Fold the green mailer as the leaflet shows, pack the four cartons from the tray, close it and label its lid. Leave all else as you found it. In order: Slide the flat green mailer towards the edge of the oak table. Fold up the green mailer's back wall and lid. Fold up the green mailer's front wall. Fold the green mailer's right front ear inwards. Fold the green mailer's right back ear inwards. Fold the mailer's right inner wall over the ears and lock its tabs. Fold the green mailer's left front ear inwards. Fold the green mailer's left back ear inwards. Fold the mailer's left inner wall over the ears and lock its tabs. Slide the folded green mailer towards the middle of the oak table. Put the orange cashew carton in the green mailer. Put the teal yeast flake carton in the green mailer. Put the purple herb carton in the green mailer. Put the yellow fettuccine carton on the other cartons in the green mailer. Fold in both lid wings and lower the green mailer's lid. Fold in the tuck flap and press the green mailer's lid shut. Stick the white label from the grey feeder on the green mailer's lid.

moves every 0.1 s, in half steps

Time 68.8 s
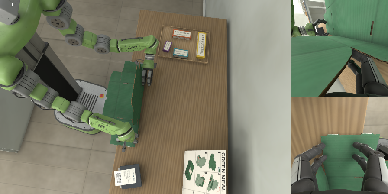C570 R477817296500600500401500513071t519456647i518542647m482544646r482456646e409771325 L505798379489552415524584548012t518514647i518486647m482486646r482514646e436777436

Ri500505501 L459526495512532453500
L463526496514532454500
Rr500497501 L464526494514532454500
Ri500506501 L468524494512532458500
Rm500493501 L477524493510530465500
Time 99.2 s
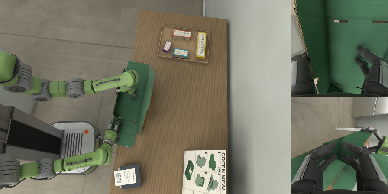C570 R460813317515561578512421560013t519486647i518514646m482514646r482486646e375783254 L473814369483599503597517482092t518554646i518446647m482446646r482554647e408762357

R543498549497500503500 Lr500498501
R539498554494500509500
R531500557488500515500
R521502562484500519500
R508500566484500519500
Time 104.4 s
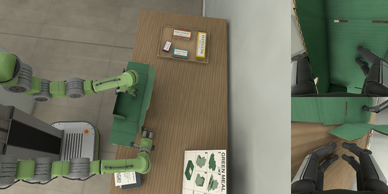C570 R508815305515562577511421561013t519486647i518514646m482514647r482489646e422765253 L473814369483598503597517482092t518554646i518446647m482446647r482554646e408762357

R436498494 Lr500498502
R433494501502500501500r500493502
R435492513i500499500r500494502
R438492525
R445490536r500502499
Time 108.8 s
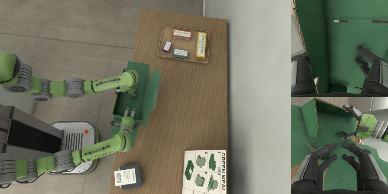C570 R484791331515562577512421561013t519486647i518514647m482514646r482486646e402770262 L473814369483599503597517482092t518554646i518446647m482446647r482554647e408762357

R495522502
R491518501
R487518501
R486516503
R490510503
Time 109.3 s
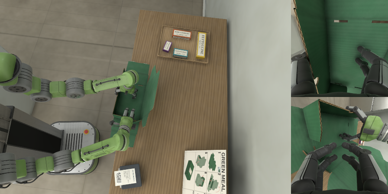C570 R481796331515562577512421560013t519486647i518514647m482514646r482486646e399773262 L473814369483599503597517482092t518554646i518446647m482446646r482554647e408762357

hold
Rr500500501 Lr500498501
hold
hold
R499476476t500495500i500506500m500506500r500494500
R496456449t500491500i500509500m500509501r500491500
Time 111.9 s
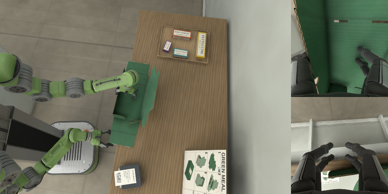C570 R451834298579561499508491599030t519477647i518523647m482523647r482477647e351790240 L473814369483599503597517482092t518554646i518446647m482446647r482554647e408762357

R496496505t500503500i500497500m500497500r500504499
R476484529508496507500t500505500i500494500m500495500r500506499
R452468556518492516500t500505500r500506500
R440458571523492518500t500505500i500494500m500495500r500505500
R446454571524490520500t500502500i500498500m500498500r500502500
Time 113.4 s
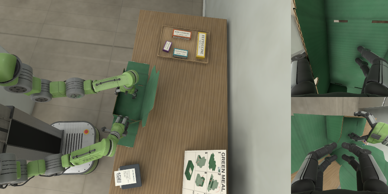C570 R473797319525568569507428569011t519487647i518513646m482513646r482486646e387778258 L473814369483599503597517482092t518554646i518446647m482445647r482554646e408762357

R564460549524490520500
R547482572513494510500
R521504560 Lr500498501
R504516527 Lm500501500
R493520506500502500500
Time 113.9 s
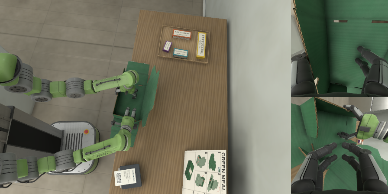C570 R484793331515561578511421560011t519487647i518513646m482514646r482486646e402771262 L473814369483599503597517482092t518554646i518446647m482446647r482554646e408762357

R488518502
R486518503 Lm500501500
R486516503 Lr500498502
hold
R497504501
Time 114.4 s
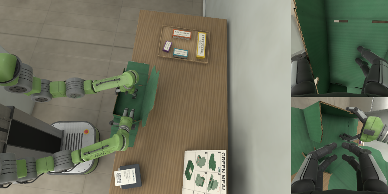C570 R481796331515561578512421560011t519487647i518513646m482514646r482486646e399774262 L473814369483598503597517482092t518554646i518446647m482446647r482554646e408761357

hold
hold
hold
R499476476t500494500i500506500m500506501r500494501
R495454448t500490500i500510500m500509501r500489501
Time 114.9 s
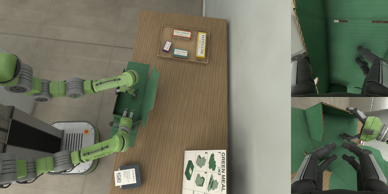C570 R481793328515561577512421560017t519483647i518516646m482516646r482483647e399773262 L473814369483599503597517482092t518554646i518446647m482446647r482554647e408762357

R486462421t500492500r500491500
R470488408496500499500i500505500m500505500r500495500
R449508416485506488500r500499500
R430512433469512475500
R416518458456516465500 Lr500499501
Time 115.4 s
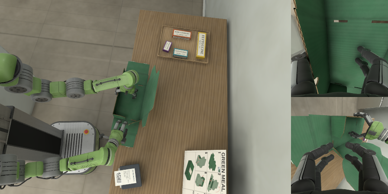C570 R472792310524567570508427567030t519477647i518523646m482523647r482477647e385777255 L473814369483599503597517482092t518554646i518446647m482446647r482553647e408762357

R413520476447520460500
R413536487446520457500
R417554487448520458500
R425572488455518463500
R434584487459518467500
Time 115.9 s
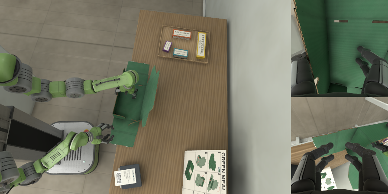C570 R452803304559575531502461592030t519477647i518523646m482523647r482477647e354784247 L473814369483599503597517482092t518554646i518446647m482446647r482555646e408762357

R438592488459516469500
R442594488460514469500
R464596488466512472500
R494592487475510477500 Lr500497501
R538574485485506488500
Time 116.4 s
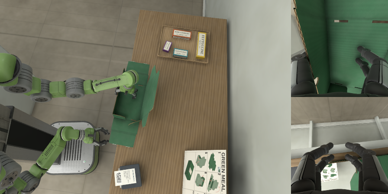C570 R442829299579561500508491599030t519477647i518523646m482523647r482477647e350788236 L473814369483599503597517482092t518554646i518446647m482446647r482554646e408762357

R567552483495502496500
R555524487
R524508494
hold
hold
hold
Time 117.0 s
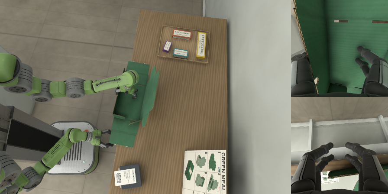C570 R451834298579561499508491599030t519477647i518523646m482523647r482477647e351790240 L473814369483598503597517482092t518554646i518446647m482446647r482554646e408762357

Lr500497502
R481490503t500505500i500495500m500495500r500506500
R451474511
R444448512t500505500m500495500r500506500
R467420508504498501500t500505500i500495500m500495500r500505500
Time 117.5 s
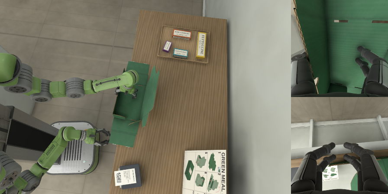C570 R443827299579561499508491599020t519483647i518518646m482518647r482483647e350788237 L473814369483599503597517482092t518554646i518446647m482446647r482554646e408762357

R508412507513496511500t500501500i500499500m500499500r500502500
R547420506527490524500t500507497i500489496m500489496r500511496
R574430508539486533500t500501500i500498500m500498500r500502500
R588434507544482535500t500505499i500494498m500493498r500507498
R591446508545482537500t500509497i500488495m500487495r500513494
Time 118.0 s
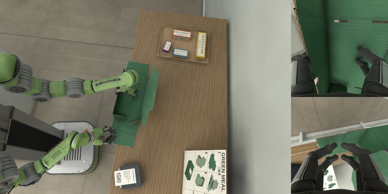C570 R457808301562574526502465593007t519489645i518511645m482510645r482490645e353785246 L473814369483599503597517482092t518554646i518446647m482446647r482554647e408762357

R595462510547480538500t500499501i500502501m500502501r500497501
R597486510551480540500
R598512508553478540500
R598532507552478542500
R600540507552480542500
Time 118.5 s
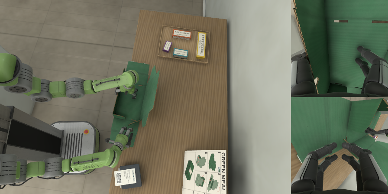C570 R481809305526569567506429570011t519487647i518514646m482513646r482486647e386780254 L473814369483599503597517482092t518554646i518446647m482446647r482554647e408762357

R572530520541486533500
R523514539521492517500
R484502556 Lm500500499
R472496564
R479494565496502499500 Lr500499501
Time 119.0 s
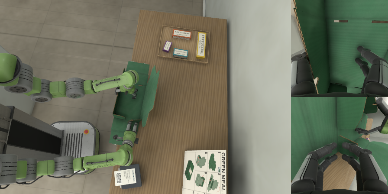C570 R485811316515561577511421560012t519487647i518514646m482513646r482486647e399776256 L473814369483599503597517482092t518554646i518446647m482446646r482554647e407762357

R486496563491502494500 Lm500500501r500498501
R493500562484502492500 Lm500500501
R501500563481500488500
R514500563479500487500
R524506559480502490500m500502501
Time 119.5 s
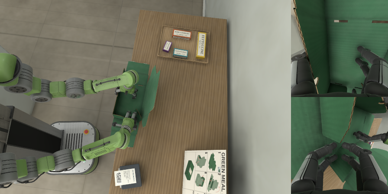C570 R486811331521571568505430571012t519487647i518514646m482513646r482486647e399775263 L473814369483599503597517482092t518554646i518446647m482446647r482554646e408762357

R524506544485502494500
Rm500503501
R503500503m500501500
hold
hold
Lm500501500
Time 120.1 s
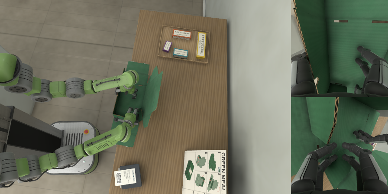C570 R488812335523573564505433574012t519486647i518514646m482514647r482486647e402773267 L473814369483599503597517482092t518554646i518446647m482446647r482554646e408762357

hold
Lr500498502
Rr500499500
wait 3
R483496472509500504500
R472494441519498507500
R475496421527498513500 Lr500499501
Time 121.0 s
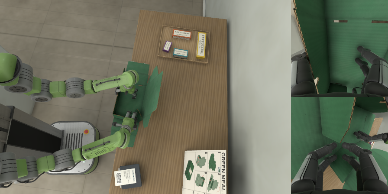C570 R484811328520569570507428569012t519486647i518514646m482514647r482486646e399775263 L473814369483599503597517482092t518554646i518446647m482446647r482554647e408762357

R490498416528498515500
R501502416519498512500
R503502422509498506500
R500500451
R499500480
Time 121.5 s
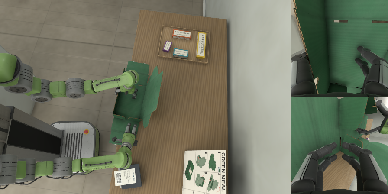C570 R484811311515561578511421560012t519486647i518514646m482514647r482486646e398777255 L473814369483599503597517482092t518554646i518446647m482446647r482554647e408762357

Lr500499501
hold
hold
R496462499497502501500t500503500i500498500m500497500r500502500
R492426499490502503500t500505500i500496500m500495500r500505500
R494420515469500503500t500505500m500495500
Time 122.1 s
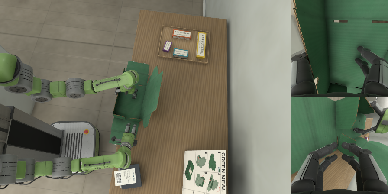C570 R484804310516563576512423562008t519489647i518512646m482512647r482487647e398774255 L473814369483598503597517482092t518554646i518446647m482446647r482554646e408762357

R499442534447500503500t500505500i500496500m500495500r500505500
R506456545437502503500t500505500i500496500m500495500r500505500
R509468549436504505500i500496500m500495500r500505500
R511480558445504504500i500496500m500496500r500504500
R512494567456502502500t500502499i500499499m500498499r500502499
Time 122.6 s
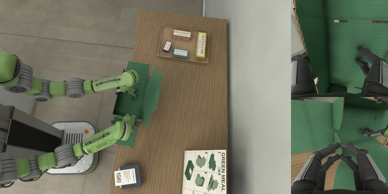C570 R485794320514592537516461591000t519494647i518508647m482507647r482493647e408759270 L473814369483599503597517482092t518554646i518446647m482446647r482554646e408762357

R507510548474500500500t500511495i500486494m500485493r500514493
R501518520t500506498i500494498m500493497r500507497
R492522499t500504498r500506498
R486520497i500495498 Lm500500501
R479516498t500503498m500495497r500505497
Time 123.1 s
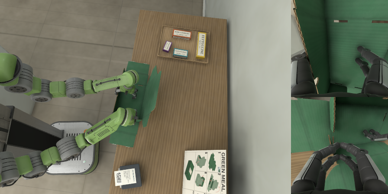C570 R485798326514596526516472595000t519496647i518508647m482506647r482494647e409757276 L473814369483599503597517482092t518554646i518446647m482446647r482554646e408762357

R476514501
R474512500r500505498 Lm500501500
R476512501i500496498m500495498r500504498
R485506500
hold
